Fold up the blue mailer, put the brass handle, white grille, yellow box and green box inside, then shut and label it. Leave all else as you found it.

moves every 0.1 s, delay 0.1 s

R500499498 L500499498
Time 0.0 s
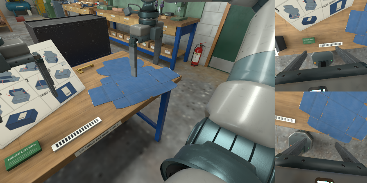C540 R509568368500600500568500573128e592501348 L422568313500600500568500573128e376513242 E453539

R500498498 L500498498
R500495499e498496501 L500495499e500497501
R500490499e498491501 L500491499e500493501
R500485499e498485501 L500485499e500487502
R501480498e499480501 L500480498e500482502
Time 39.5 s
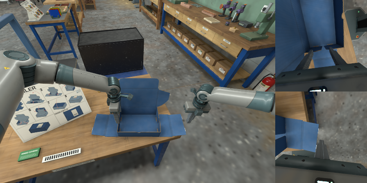C547 R581681355496600500600504500000e639579300 L471672358500600501500501400072e402562332 E500546

L501508497508500500500
L500506497508500500500
hold
L499506495
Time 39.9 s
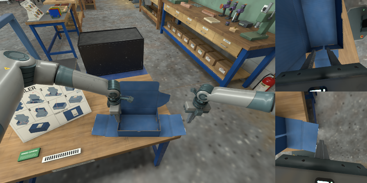C547 R581681355496600500600504500000e639579300 L471673358500600508500508400049e401562331 E500546

hold
hold
hold
R497516497
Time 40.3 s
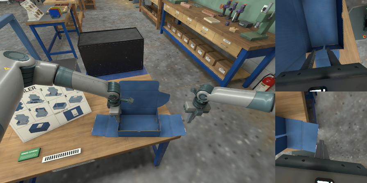C547 R581681355496600500600504500000e639579300 L471673358500599510500510401049e401562331 E500546

R496531495
R496535494
R495527496
R494515498
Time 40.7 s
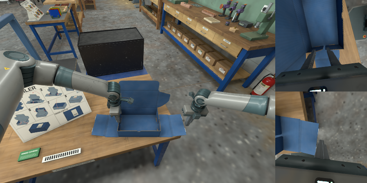C547 R580691354496600499600504500000e637584301 L471673358500599510500510401049e401562331 E500546

R492506499501500501500
R492498499501500506500
R492492499500500511500
R492486499500500517500
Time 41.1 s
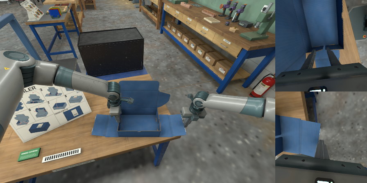C547 R578692354493600500600507500000e636586301 L471673358500599510500510401049e401562331 E500546

R491480499500500522500
R487473500501500524500
R484467501501500525500e517494480
R479461504501500523500
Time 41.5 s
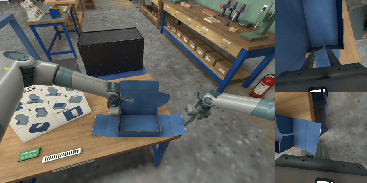C547 R575685353467594500594533500000e643584292 L471674358500599511500511401049e401562331 E500546

R474457507501501521500
R467456509503502516500
R461456511505503511500
R455458511507504505500
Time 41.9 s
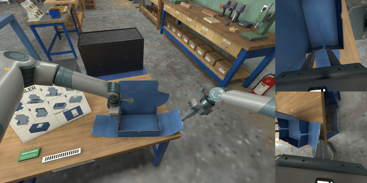C547 R567673356451587502587549500000e646583290 L471674358500599510500510401049e401562331 E500546

R450461512508504499500
R445466512508504495500e484489527
R443472512508505493522e477491534
R446481511508505493500e474496534
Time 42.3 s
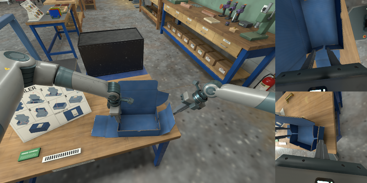C547 R549660360453587512588548500003e642579297 L471674358500599510500510401049e401562331 E500546

R452491510509505494540e473502530
R461500509509504496526
R468508509509504498529
R474518508510505499500
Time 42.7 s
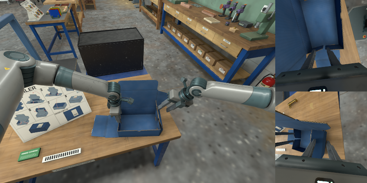C547 R536659363459588523591543500072e635580305 L471674358500599510500510401049e401562331 E500546

R477524507511505500514
R480530507511505500500
R481532506511505499500
R486535506511505497500
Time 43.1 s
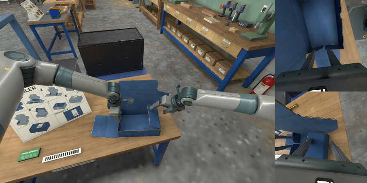C547 R530666366460585533590543500086e631587305 L471674358500599511500511401049e401562331 E500546

R491536506512505493493
R496534505511504488500
R500529503511504483489e471526509
R503523502510503479500
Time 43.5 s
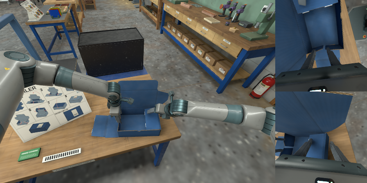C547 R527679368471583547594533500068e623601305 L471674358500599511500511401049e401562331 E500546

R505518502510503478487
R507513502510502478500
R508508501511502480486
R508504501512501484500
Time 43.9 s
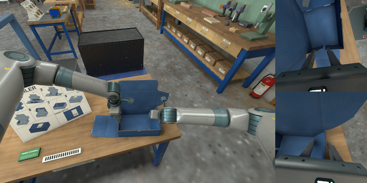C547 R529683368491582557599510500042e614606309 L472674358500599511500511401049e402562331 E500546

R508501500512501488492
R508499500513501491500
R510498500515500492489e496511495
R510498499516500493500
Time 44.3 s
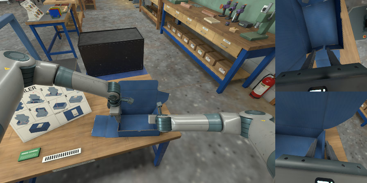C547 R532684369500573568600499501027e611610308 L472673358500599511500511401049e402562331 E500546

R512498499517500492490
R510498499515501492500
R508500500512501492490
R505502500508501495490
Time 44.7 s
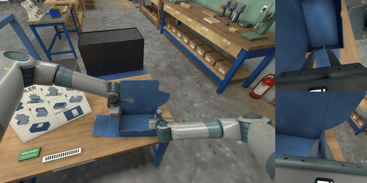C547 R534682369504561579600492501013e611613306 L471673358500599510500510401049e402562332 E500546

R502505500505501497500
R502507500
R502509500
R502511500501502498509
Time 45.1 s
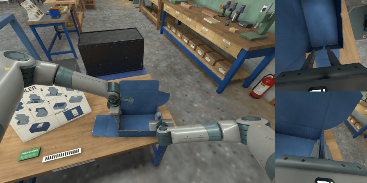C547 R534682369503558581600492502013e611614305 L471673359500599511500511401049e402562332 E500546

R502512500
R503514500
R502512500499502498507
R502515500e491505501
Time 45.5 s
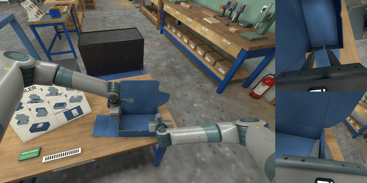C547 R534685369504557582600491502015e610616304 L471673358500599510500510401049e402562332 E500546

R502518499e490506501
R502519500
R502517500502502498511
R502516501
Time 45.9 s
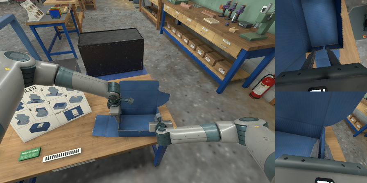C546 R534687369504560580600492502016e610616305 L471674359500599511500511401049e402562332 E500546

hold
hold
R501510502506502498507
R501502503
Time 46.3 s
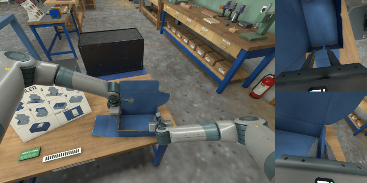C546 R534688368504563577600491502033e610615306 L471674359500599511500511401049e402562332 E500546

R501492503508502499507
R501482503
R500476503e501497502
R500479501
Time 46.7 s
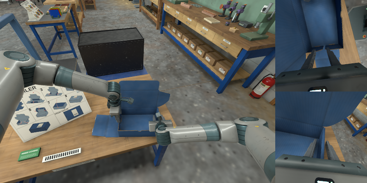C547 R535684368506560580599490500040e610615305 L471673358500599510499510401049e402562331 E500546

hold
hold
hold
hold
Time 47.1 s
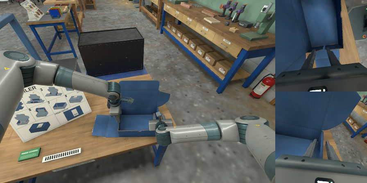C547 R535681368506558582599490500040e610614305 L471673358500599510500510401049e402562331 E500546

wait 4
R499499500
hold
hold
hold
R501481493490500503500 L497488497499496500500
R502464486481500507500e522465511 L495473495499491500492
R498452481473500509500 L491470493499481499500
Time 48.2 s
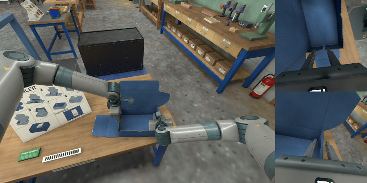C547 R535679367506562579600491500040e613610306 L471672357500600509502509400049e400560331 E500546

R489455477470499511500 L488477490499470498492
R474468478468498511500 L484489487498463498500e484499493
R461483480467498511494 L483494487498459498493e485502493
R454498484468497511500 L482497488498458498500e486503493
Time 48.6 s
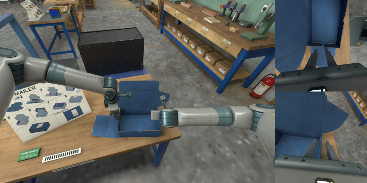C547 R533667362498581559600501501040e616600311 L468666355499600509528508404033e396558329 E500546

R456510486471498510480 L482497488498457498492
R466528489479498508500 L482497487498457498500
R479543493488499505486 L483497486498457498493
R489553495e485525495 L483497486497457498500
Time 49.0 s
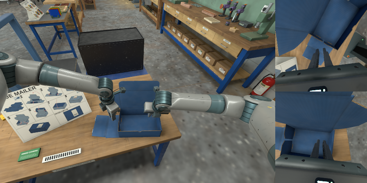C547 R519671357487595528599513502000e608599316 L462665351498600505573505432011e389560325 E500546

R495554497e487525493 L483497486497458498496e482505489
R497546498 L482498488498459498500e481505488
R499537499 L480501490498461498495e480504487
R500523499 L473506494498466498500
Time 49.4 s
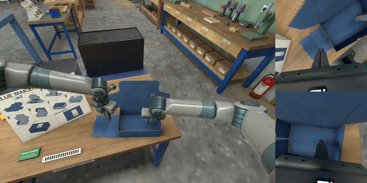C547 R516688357486596525599514501000e605606314 L456664347499600502596502472000e382561321 E500546

L466513499498474498500
L456521505499483498500
L448529510500491498500
L442533515500496498500
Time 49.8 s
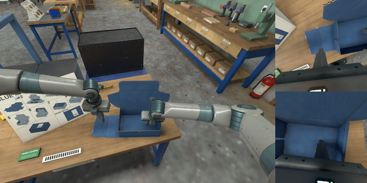C547 R516691358486596526599514502000e604607314 L445669347501600500600499499000e373565314 E500546

L442537516500499498500e477516477
L453543513e487518485
L467548509501500499500e497521493
L483544505
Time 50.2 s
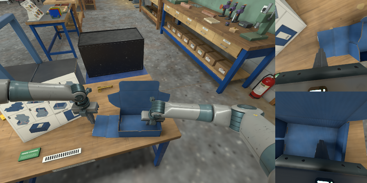C547 R517691358486596526599514502000e605607314 L428681352503600500600497501000e368570308 E500546

L495533503
L503519501
L507508499500500499500
L508500499500500494500
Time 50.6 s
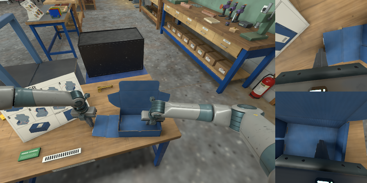C547 R516691357486596526599514502000e605607314 L425691353504600500600496501000e369574309 E500546

L508493499500500488500
L508486499500500483500
L509480500501500479500
L512474500501500476500
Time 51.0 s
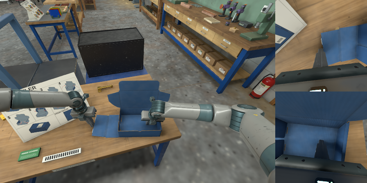C547 R516691357486596526599514502000e605607314 L428690353516599500599484501000e364575304 E500546

L515468500501500475500
L521461503501500477500
L526457507501499479500e488496486
L533455510503498484500
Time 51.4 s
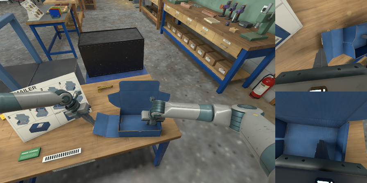C547 R517691358486596526599514502000e605607314 L433680353541591500591459501000e358575296 E500546

L538456513505497489500
L545458513507496495500
L550461513508496501500
L554466512508496505500
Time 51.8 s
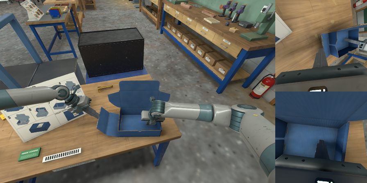C547 R517691358486596526599514502000e605607314 L443668357551586506586449502000e357572296 E500546

L556472512508495507522
L553482511509495507500
L547490510509496506500e531494532
L532495507506497504500e524499523
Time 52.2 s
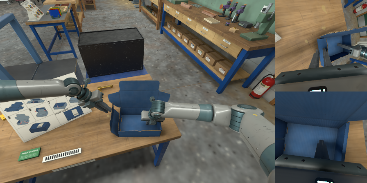C547 R516691358486596526599514502000e604607314 L461658361544588517589455501022e366567308 E500546

L518498504e515499514
L507499501
hold
L501499499501500500500
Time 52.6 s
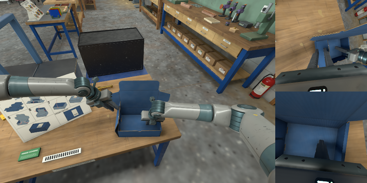C547 R516691358486596526599514502000e604607314 L467657363541589521591458502022e370567311 E500546

hold
hold
hold
hold
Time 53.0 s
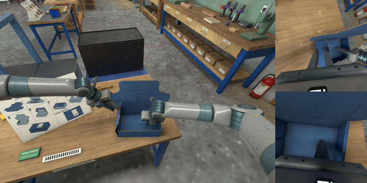C547 R516691358486596526599514502000e605607314 L467657363541588522591457501022e370567311 E500546

hold
hold
L501500499
L501501499
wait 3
L508504503502499500526
L515510507505497500540
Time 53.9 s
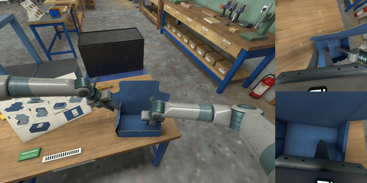C547 R516691358486596526599514502000e605607314 L468658363541588522590457501024e370567311 E500546

L520518509508496500532
L521525509510495501523
L519529508511494501500
L518532507512494501500
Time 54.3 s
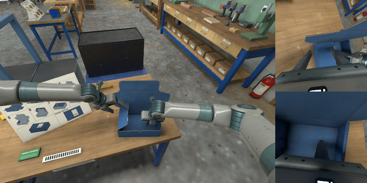C547 R516691358486596526599514502000e604607314 L474665366539586532591458502085e375576313 E500546

L513535506512495503500
L509536505512495506494e520540500
L504534504511496512500e526533506
L501529504510496517488
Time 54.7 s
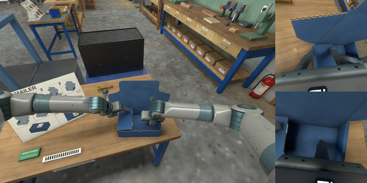C547 R516691358486596526599514502000e604607314 L477675368534583544592461502079e378587312 E500546

L498523503509497520500
L495518503509497522487
L493513502510498522500
L492509501511498520486
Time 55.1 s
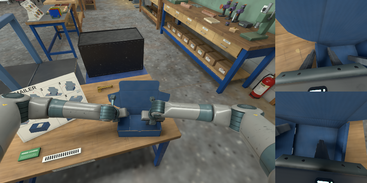C547 R516691358486596526599514502000e604607314 L476683369512583554599484502055e390595317 E500546

L492504500512499516500
L493501500513499511490e516511503
L491499500513500509492e510511499
L490498500514500507490e507512497
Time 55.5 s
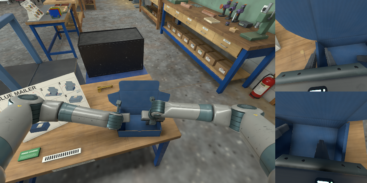C547 R516691358486596526599514502000e604607314 L474683369500577564600498502033e395598318 E500546

L489498499516500507489e506514495
L489498498517500508491e506516494
L490499499515500508500
L492499499511500508490
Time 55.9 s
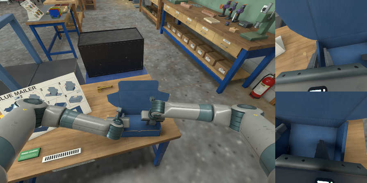C547 R516691358486595526599515502000e604607314 L471683369497563578600505500022e397604316 E500546

L494501499507499506490
L496504500
L498506500
L498508500
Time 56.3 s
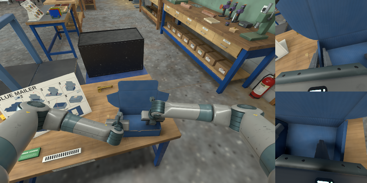C547 R516691358486596526599514502000e604607314 L471682369495558582600508501016e398606316 E500546

L498510500500499503494
L498512500
L498515499
L498518499
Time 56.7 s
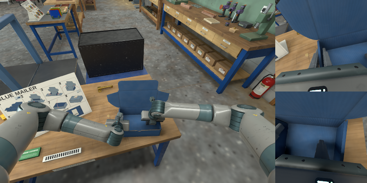C546 R516691358486595526599514502000e604608315 L471683370495556583600508501016e399607316 E500546

L498522499
L498525499e511509499
L498523499e511508500
L498522499498498504511
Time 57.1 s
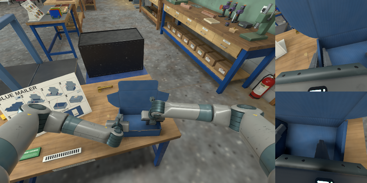C546 R516691359486596526599514502000e604608315 L471685370496557582600507500015e399608315 E500546

L498521500
L498518501501498503500
hold
L499510503506498502507
